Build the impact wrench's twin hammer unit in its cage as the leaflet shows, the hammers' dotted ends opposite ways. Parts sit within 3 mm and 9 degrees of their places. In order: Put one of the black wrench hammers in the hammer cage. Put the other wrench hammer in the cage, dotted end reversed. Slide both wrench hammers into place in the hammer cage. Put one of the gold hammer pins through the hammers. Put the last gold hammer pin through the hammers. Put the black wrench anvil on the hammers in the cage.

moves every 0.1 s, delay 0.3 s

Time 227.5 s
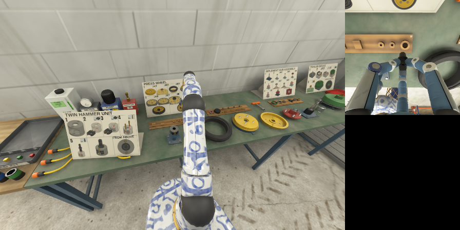C541 R528635420500600501595500469012t500486647i513508647m488507646e522566337

R479489458
R478494456
R478498456
R479501458
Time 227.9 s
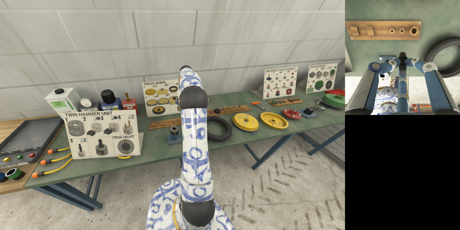C541 R519625401500600501595500469012t500486647i513508646m488507646e518551320

R480503461
R485504471
R491504481
R495503491
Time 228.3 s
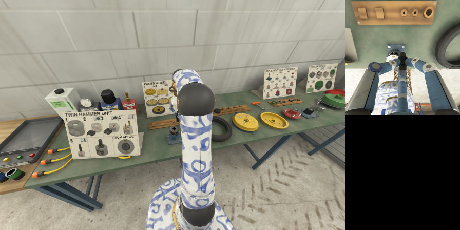C541 R509625383500600501595500469012t500486647i513508646m488507646e517542304

R498501496
hold
hold
hold
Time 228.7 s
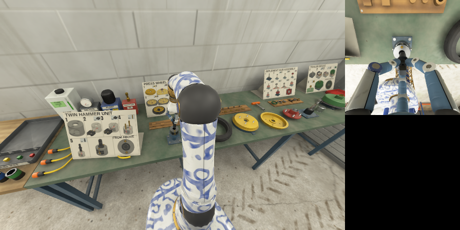C541 R506627378500600500595500469012t500486647i513508646m488507646e517541300

R499500500
hold
R500499500
hold
hold
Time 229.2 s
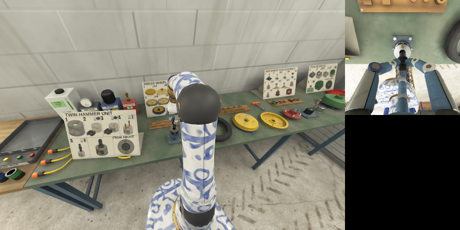C541 R506627378500600500595500469012t500486647i513508646m488507646e517541300

R500503500
R500506500
R500507500
R500506500t500513493i484489490m515492491
R500507500
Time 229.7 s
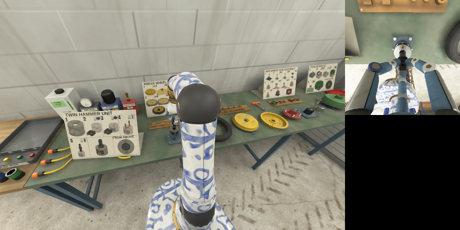C541 R506629378500600500595500469012t500486647i513508646m488507646e516541301

R500509500
R500511500
R500511499
R500511499
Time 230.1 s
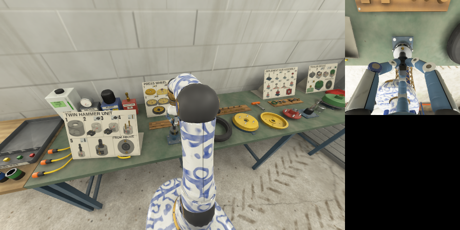C541 R506632378500600500595500469012t500486646i513508646m488507646e516541302

R500511500
R500509500
R500506500
R500503499
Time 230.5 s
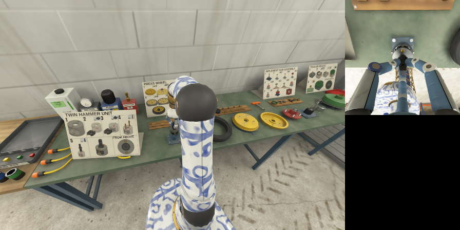C541 R506638378500600500595500469012t500486646i513508646m488507646e516542304

hold
hold
R500500500t500510495i488491493m511493493
Rt500503499i496497498m504498498
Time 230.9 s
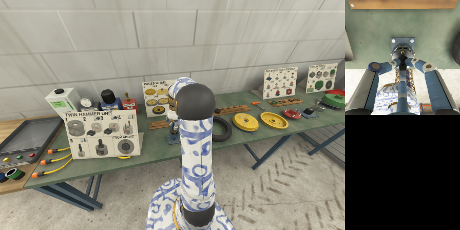C541 R506640378500600500595500469012t500486646i513508646m488507646e516542304

Rt500499500i501500500m499500500
Rt500499500i501501500m499501500
Rt500498500i501501500m499501500
Rt500498500i502501500m498501500
Rt500494500i505503500m495503500
Rt500494500i505503500m494504500
Ri504502500m495503500
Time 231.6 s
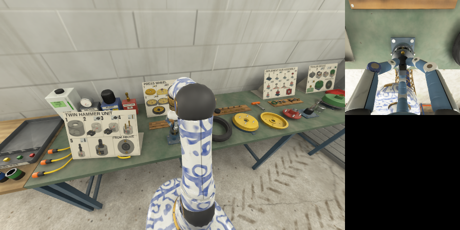C541 R506640378500600500595500469017t500484647i515509647m486508647e516542304

hold
hold
hold
R500498500t500498500i502501500m498501500
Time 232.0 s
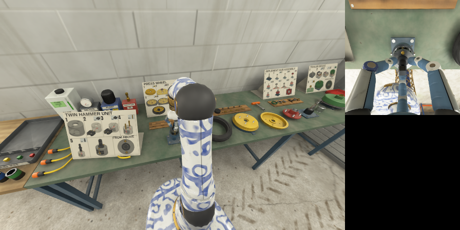C541 R506640378500600500595500469029t500478647i520511647m481511647e516542304

R500490500t500492500i506504500m493504500
R500481500t500490500i508505500m491505500
R500475500501500500500m493504500
R500472501504500500500t500500499i501500500m499500500
R500472503509500501500t500497500i504502500m497502500
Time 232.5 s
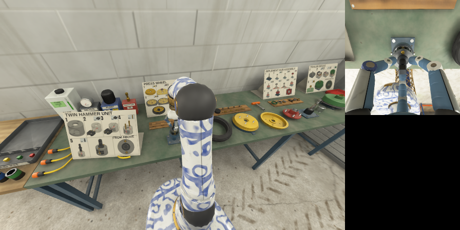C541 R506635378500600500595500469041t500471647i524514647m475514647e516542303

R499472505513500502500t500491500i508504500m493504500
R499473507515500503500t500488500i510506500m490506500
R499473508516500503500
R498474508515500502500
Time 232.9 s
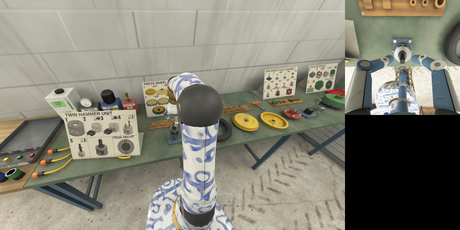C541 R506625379499599510595504469048t500468647i528516647m472516647e518539294

R498476507514500502500
R499482506511500502500
R499489504508500501500
R499494503
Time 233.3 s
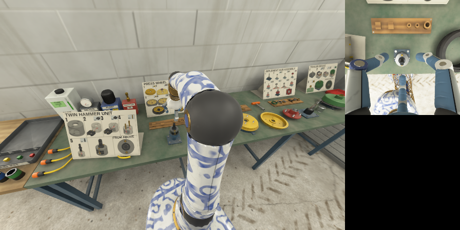C541 R505612383495594535595516472069t500457647i537521647m463521647e521536283

R500497501
hold
hold
hold
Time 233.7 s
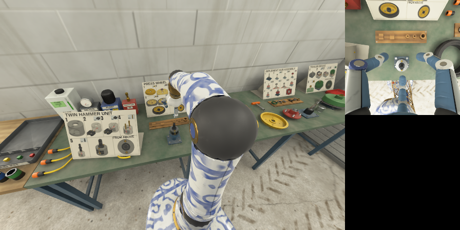C541 R505608385494591542594519473069t500457647i537521647m463521647e522536280

hold
hold
hold
hold
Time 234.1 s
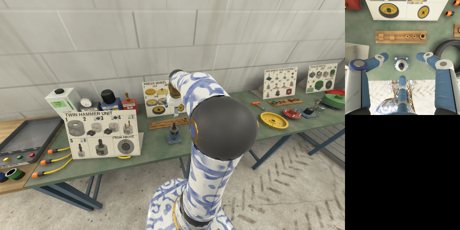C541 R505608385494591541594519473069t500457647i537521647m463521647e521536280

hold
hold
hold
hold
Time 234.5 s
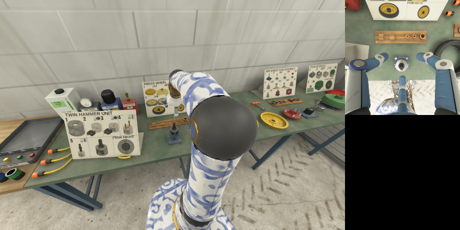C541 R505608385494591541594519473069t500457647i537521647m463521647e521536280

done
